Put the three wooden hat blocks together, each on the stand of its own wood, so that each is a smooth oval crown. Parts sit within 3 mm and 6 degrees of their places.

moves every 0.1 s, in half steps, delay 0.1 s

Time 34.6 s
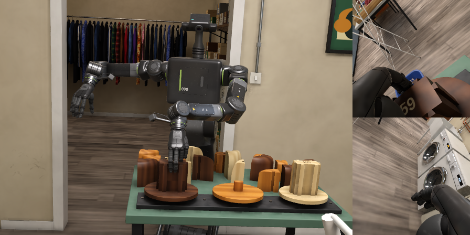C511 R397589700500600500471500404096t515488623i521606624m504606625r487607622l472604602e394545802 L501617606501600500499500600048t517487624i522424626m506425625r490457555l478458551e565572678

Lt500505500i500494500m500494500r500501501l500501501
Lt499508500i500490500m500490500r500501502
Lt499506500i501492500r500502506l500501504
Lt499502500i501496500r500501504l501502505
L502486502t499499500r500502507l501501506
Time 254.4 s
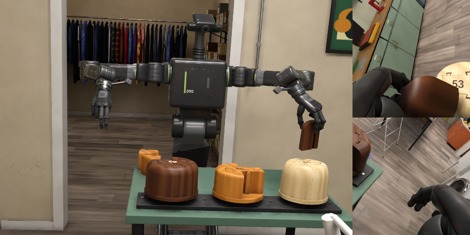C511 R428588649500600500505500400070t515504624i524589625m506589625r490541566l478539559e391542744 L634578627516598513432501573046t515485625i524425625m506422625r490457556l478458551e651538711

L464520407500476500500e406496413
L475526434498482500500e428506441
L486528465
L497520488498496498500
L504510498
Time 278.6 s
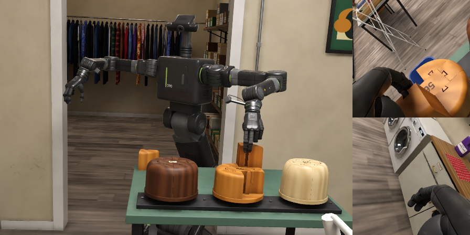C511 R364588779500600500439500421070t515504624i524589625m506589625r490541566l478539559e398542875 L573599622501600503511497599044t516482624i523422625m507424625r490457556l478458551e618540710

hold
hold
hold
L498516502498500500500
L498534502
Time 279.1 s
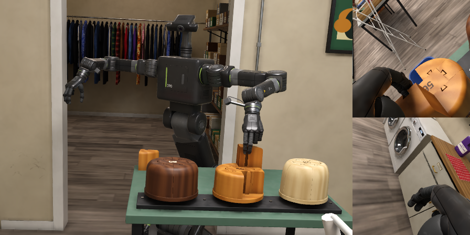C511 R364588779500600500439500421070t515504624i524589625m506589625r490541566l478539559e398542875 L572600622501600503511497599044t516482624i523422625m507424625r490457556l478458551e618540710

L500550502496500500500
L498552502t502467490i499518497m499517495
L498544504t500488498i500506499m500506499
L498528502t500501500i500499500m500499500
L500512502i500499500m500499500
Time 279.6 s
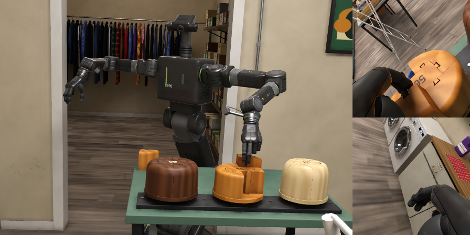C511 R364588779500600500439500421070t515504624i524589625m506589625r490541566l478539559e398542875 L572611622501600501511499599045t515482624i524422625m507424625r490457556l478458551e617541709

Lt501501500i500498500m500498500
Lt500501500i500498500m500498500
L498498500t500506500i500494500m500495500r500501501l500501501
Lt500511500i500490500m500490500r500501502
Lt500508500i500493500m500493500r500502506l501502505
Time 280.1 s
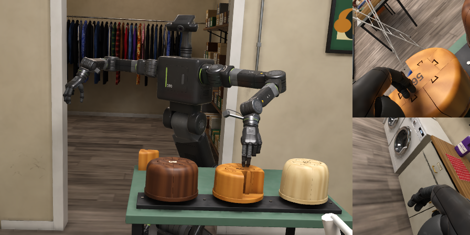C511 R364588779500600500439500421070t515504624i524589625m506589625r490541566l478539559e398542875 L572613622501600501511499599050t516485624i524419625m507421625r490457556l478458551e617542708

Li500498500r500501504l500501504
Li500503500l501502504
L496488504r500502503l501502503
L487472509t500499500r500502503l501501503
L464466526500498500500r500501503
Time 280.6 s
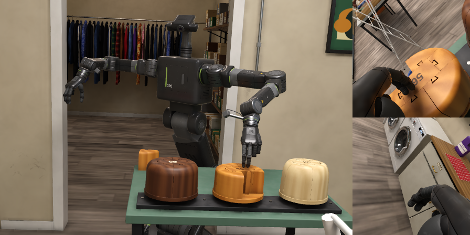C511 R364588779500600500439500421070t515504624i524589625m506589625r490541566l478539559e398542875 L572613622501600501511499599065t515493624i524413625m507414625r490459561l478461556e617542708

L434476549500496500500r500500502
L411490568498496500500t500504500i500496500m500496500l500499501
L403498573498496500500r500499502
L401500573
L401498571500496500500l500500501
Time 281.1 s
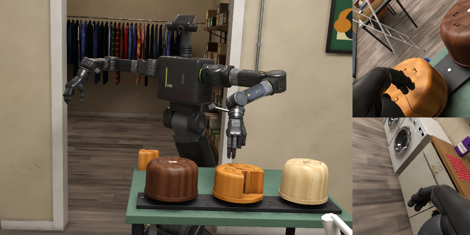C511 R364588779500600500439500421070t515504624i524589625m506589625r490541566l478539559e398542875 L556608634501600500508500600069t515495624i524411625m507411625r490460565l479461559e617541708

L403500571500496500500
L405500571500496500500
L405500571500496500500
L403498571500496500500e441532450
L405500571500496500500e428532447
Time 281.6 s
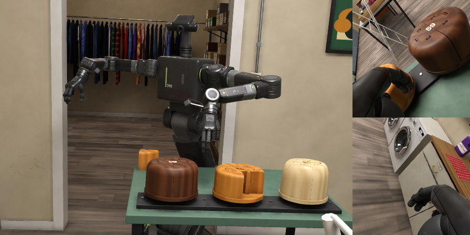C511 R364588779500600500439500421070t515504624i524589625m506589625r490541566l478539559e398542875 L532608652500600499505501600072t515497624i524410625m507410625r490460566l479461560e609548700

L405500571500496500500e416534446
L405506571500496500500e405542449
L405510569500496500500e393546454
L405514571e387544460
L407518572500496500500e378546469
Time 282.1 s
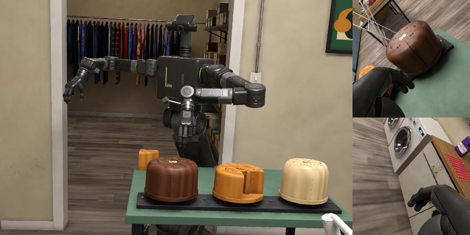C511 R364588779500600500439500421070t515504624i524589625m506589625r490541566l478539559e398542875 L508609670500600498501502600072t515497624i524410625m507410625r490460566l479461560e587557687

L407520570498496500500e377546479
L407524572498496500500e370546491
L409526572500496500500e370532499
L409526570500496500500e367506503
L411526566e369482507
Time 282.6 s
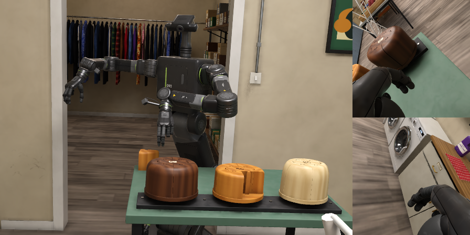C511 R364588779500600500439500421070t515504624i524589625m506589625r490541566l478539559e398542875 L484615688501600497498503600072t515497624i524410625m507410625r490460566l479461560e555568682

L417526564498498500500e373468511
L436528550500498502500e399470515
L464528530500498502500e437476512
L487522511e472484506
Le488492503
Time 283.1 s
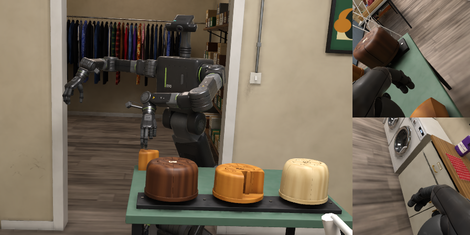C511 R363588779501600500438500421070t515504624i524589625m506589625r490541566l478539559e397542875 L466622701501600496495504600072t515497624i524410625m507410625r490460566l479461560e529562684

hold
hold
hold
hold
hold
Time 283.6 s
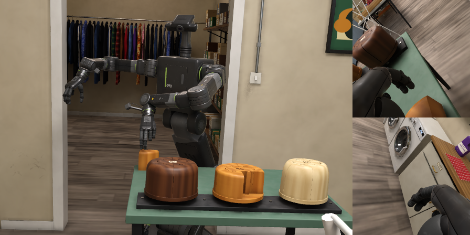C511 R364588779500600500439500421070t515504624i524589625m506589625r490541566l478539559e397542875 L465624702500600496495504600072t515497624i524410625m507410625r490460566l479461560e527561685

L506500500
L508500499
hold
hold
hold
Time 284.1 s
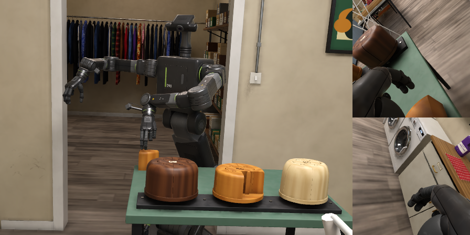C511 R364588779500600500439500421070t515504624i524589625m506589625r490541566l478539559e397542875 L466624702500600496496504600072t515497624i524410625m507410625r490460566l479461560e528561684

L502514500
L502532500t500497500i500503500m500503500
L504544500500498500500t500495500i500505500m500505500
L502544500t500495500i500505500
L502534500t500495500i500505500m500505500
L502522500t500495500i500505500m500505500
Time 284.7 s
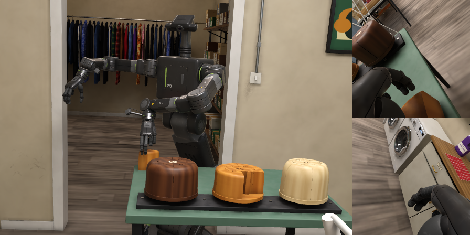C511 R363588779500600500439500421070t515504624i524589625m506589625r490541566l478539559e397542875 L466630702500600496495504600065t515494624i524414625m507413625r490460566l479461560e528566686

L502510500t500495500i500505500m500505500
Lt500495500i500505500m500505500
Lt499496500i500505500m500505500
Lt499496500i500505500m500505500
Lt500501500i500499500m500505500
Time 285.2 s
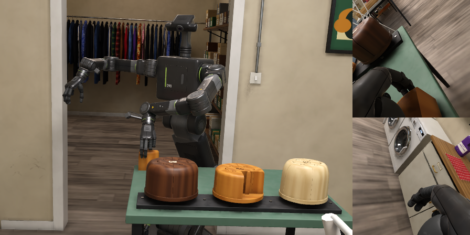C511 R363588779500600500439500421070t515504624i524589625m506589625r490541566l478539559e397542875 L466635702500600496495504600051t515487624i524421625m507421625r490460566l479461560e528568686

Lt500493499i500503499m499503499
Lt502475496i499511498m499510497r500500498l500500498
Lt504459489i498520496m499517494r500500497l501500497
Lt504456486i498522495m499520493
Lt504456485i498524495m499522493r500500497l501499497
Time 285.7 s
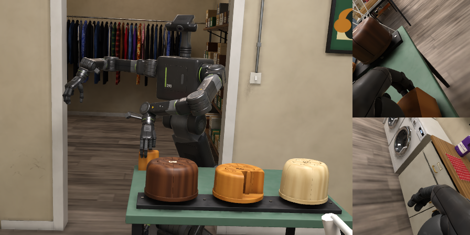C511 R363588779500600500439500421070t515504624i524589625m506589625r490541566l478539559e397542875 L466635702500600496495504600047t515485624i524422625m506423625r490460564l479461558e528568686

Lr500500497
L506488494l500500498e500488496
L515472487r500500497l500500498e511476489
L532454470
L554442450500498500500m500522492r500500497l500499498
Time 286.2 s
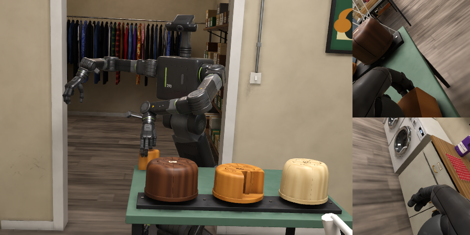C511 R363588779501600500439500421070t515504624i524589625m506589625r490541566l478539559e397542875 L467633701500600496495504600046t515484625i524422625m505424625r490460561l479460555e529565685

L571438433500496500500
L575440427e594448475
L575442427498498500500r499499498l500499498e598446481
L573440427498498498500
L575442427
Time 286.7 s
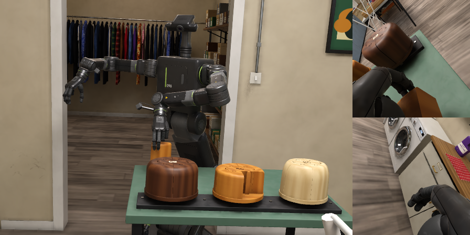C511 R364588779500600500439500421070t515504624i524589625m506589625r490541566l478539559e398542875 L483619685500600496493504600046t515484625i524422625m506424625r490460558l479459552e550554679

L575446427500496500500r500498499
L577448425
L578450423e599464521
L578450423498498500500
L578454423498496500500
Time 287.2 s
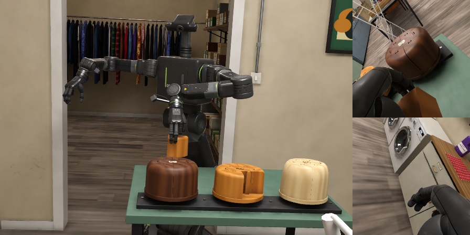C511 R364588779500600500439500421070t515504624i524589625m506589625r490541566l478539559e398542875 L501605667500600496491504599046t515484625i524422625m506424625r490458556l478459551e576545681

L578456423
L580460419500496500500
L582462420
L582466420498496500500
L582472420
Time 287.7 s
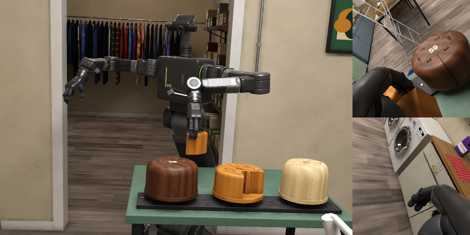C511 R364588779500600500439500421070t515504624i524589625m506589625r490541566l478539559e398542875 L521595647500600495488505599046t515484625i524422625m506424625r490457556l478459551e596542690

L580480419
L582486418498498500500
L582492420498496500500
L582496418
L582496418498496500500
